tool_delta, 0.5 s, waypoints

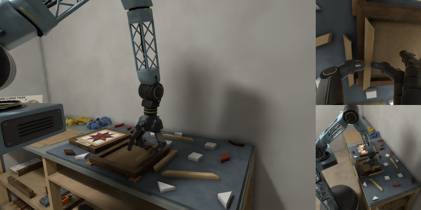R -53 347 774, -8 100 5, -84 -9 53, 14, tips 0 -21 158, 30 95 176, 0 16 160, -30 95 176. Base. Camera 420, -1 17 98, 100 4 0

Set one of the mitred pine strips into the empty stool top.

R506510506499501500486t500506497i500500500m500492496r500500500 B500500500
